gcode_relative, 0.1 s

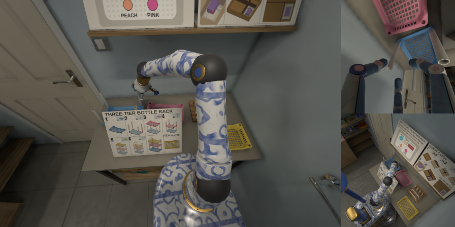R 623 238 228, 40 24 -89, -48 88 2, 54, tips 0 -35 147, 30 18 146, -30 17 146. Base. Camera 14 140 787, 59 -9 -80, -15 -99 0

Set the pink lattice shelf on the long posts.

G91 G1 X7.6 Y-8.1 Z-0.6 A1.6 B-1.8 C-3.4 S53.8
